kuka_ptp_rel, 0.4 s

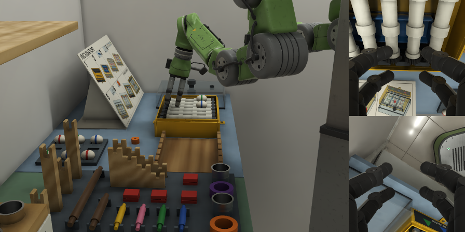R joints 20 -24 91 48 116 153 -70, 450 -332 988, 0 0 -100, -97 24 0, 34, tips 18 -25 147, 18 25 147, -18 25 147, -18 -25 146. L joints -22 -25 82 53 34 -129 16, 487 91 943, 18 15 -97, -66 75 0, 35, tips 19 25 147, 18 -25 146, -18 -25 146, -18 25 147. Torso joints 747. Base. Camera -457 1001 1363, 67 -65 -34, -70 -71 -2

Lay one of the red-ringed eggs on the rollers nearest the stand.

R: PTP_REL {A1 -0.03, A2 -0.07, A3 0.05, A4 0.03, A5 -0.02, A6 0.02, A7 0.01}
R: GRIP(34.2)
L: PTP_REL {A1 13.84, A2 4.35, A3 -6.60, A4 2.00, A5 -5.10, A6 7.92, A7 -17.50}
